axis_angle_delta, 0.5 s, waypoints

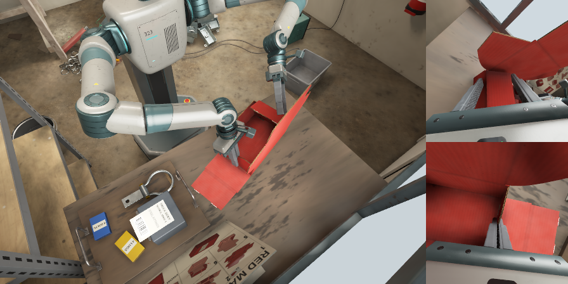R 702 -83 18, 28 6 -96, 24 -97 0, 3. L 689 156 121, 71 -43 -57, 17 -68 72, 80. Base. Camera 940 -400 811, -39 33 -86, 64 77 0

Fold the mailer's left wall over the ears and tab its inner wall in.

right position: 0.0 0.2 -1.2; rotation: 0.25 0.83 0.51 0.9; gripper: 0.0
left position: 1.5 0.6 -2.9; rotation: 1.00 -0.03 0.01 15.6; gripper: 4.1
base: 0.0 0.0 0.0
